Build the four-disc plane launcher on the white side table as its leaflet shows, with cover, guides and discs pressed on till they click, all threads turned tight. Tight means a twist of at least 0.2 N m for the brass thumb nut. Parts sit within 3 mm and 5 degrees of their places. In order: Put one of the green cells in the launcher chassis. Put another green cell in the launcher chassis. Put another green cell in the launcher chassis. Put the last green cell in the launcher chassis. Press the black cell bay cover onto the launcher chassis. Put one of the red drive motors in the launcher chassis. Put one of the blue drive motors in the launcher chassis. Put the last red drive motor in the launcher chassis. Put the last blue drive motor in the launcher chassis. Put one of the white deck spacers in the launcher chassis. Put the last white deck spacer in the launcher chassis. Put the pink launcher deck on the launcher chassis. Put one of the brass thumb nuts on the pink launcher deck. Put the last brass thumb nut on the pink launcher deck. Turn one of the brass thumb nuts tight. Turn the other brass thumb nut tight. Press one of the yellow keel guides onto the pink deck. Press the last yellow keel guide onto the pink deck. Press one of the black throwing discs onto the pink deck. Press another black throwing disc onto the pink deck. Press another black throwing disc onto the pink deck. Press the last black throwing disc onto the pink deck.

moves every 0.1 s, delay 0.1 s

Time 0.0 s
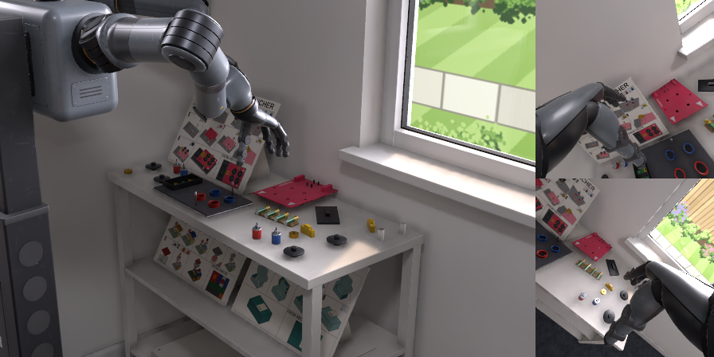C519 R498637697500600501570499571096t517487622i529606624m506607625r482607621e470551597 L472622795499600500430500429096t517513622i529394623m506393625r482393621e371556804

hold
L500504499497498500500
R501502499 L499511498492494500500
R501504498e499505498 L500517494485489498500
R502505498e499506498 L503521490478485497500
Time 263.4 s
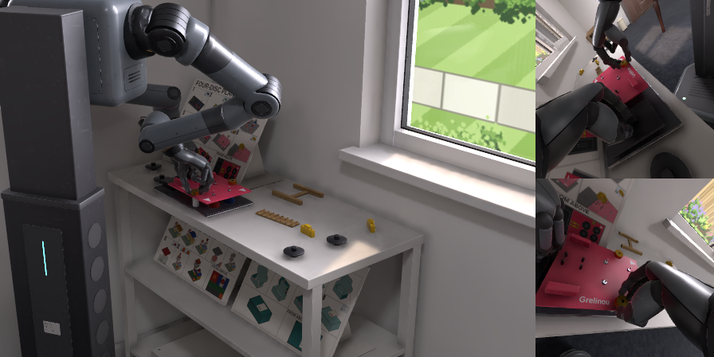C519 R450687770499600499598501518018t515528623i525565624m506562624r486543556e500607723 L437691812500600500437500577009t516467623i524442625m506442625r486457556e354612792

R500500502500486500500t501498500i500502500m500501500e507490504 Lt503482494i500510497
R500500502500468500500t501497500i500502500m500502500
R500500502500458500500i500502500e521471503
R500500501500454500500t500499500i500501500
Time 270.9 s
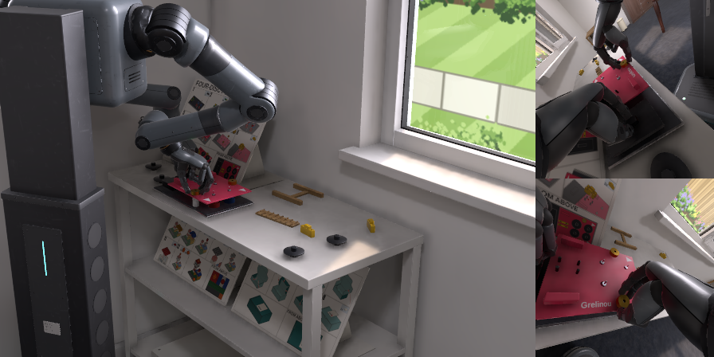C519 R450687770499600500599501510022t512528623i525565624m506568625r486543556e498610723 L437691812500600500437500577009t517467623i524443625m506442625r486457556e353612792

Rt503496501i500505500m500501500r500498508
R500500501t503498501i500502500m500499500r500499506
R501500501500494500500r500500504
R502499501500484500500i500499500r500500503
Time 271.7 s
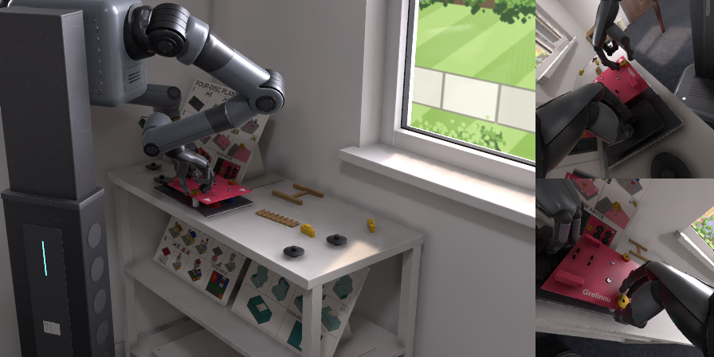C519 R450686770499600499588501548032t517523624i526571625m506571625r487540567e504602723 L437691812500600500437500577009t517467623i524443625m506442625r486457556e354612792

R500502500500477501500t500506500i500495500m500495500e511482499
R500501501500490500500
R500500501500497500500i500495500m500495500
Rt500502500i500495500m500495500
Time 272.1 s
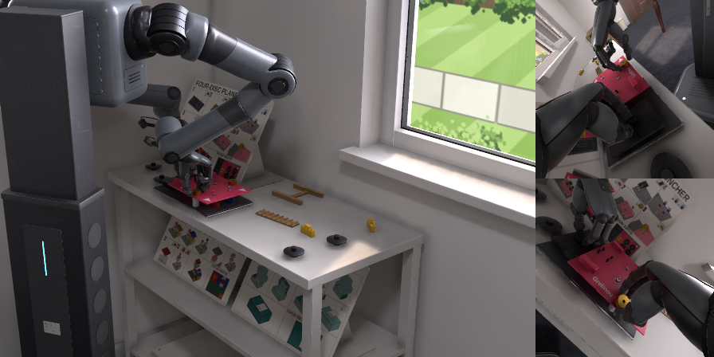C519 R450687770500600500564500577024t517526624i525567625m506567625r487540567e508595723 L437691812500600500437500577009t516467623i524443625m506442625r486457556e353612792

R501500500t500499500i500495500m500495500
Ri500497500m500499500
Rt501514496i500495498m500495497r500500499
R500501500t503528491i499489496m500490495r500500497
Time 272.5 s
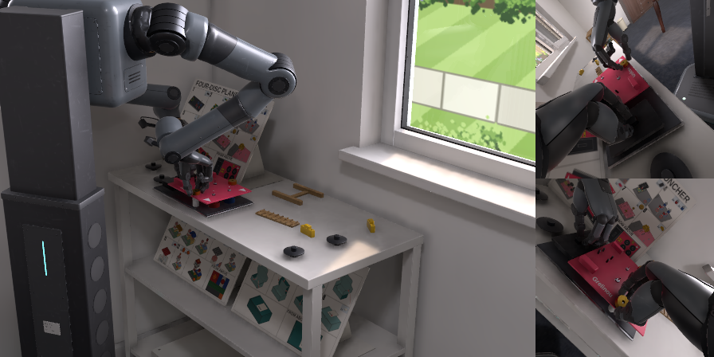C519 R450687770500600500563500578022t517526624i525564625m506564625r487540567e509594723 L437691812500600500437500577009t516467623i524443625m506442625r486457556e353612792

Rt503528490i499487495m500488494
Rt503523492i499488496m500489495r500500497
R501500501500504500500t503523492i499487496r500500497
R500500500500511500500t504526490i499486495m500487494r500500497
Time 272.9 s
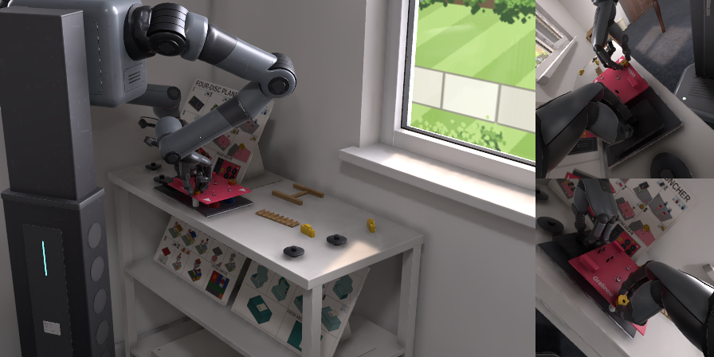C519 R450687770500600500564500577017t516530623i525564624m506563624r487540563e509594723 L437691812500600500437500577009t516467623i524443625m506442625r486457556e353612792

R499500500500516500500t505530488i499484494m500486494r500500497
R499500500500518500500t506533486i499483494m500484493r500500497
R500500499499518500500e492512502
R500500499499518500500t509532487r500501497
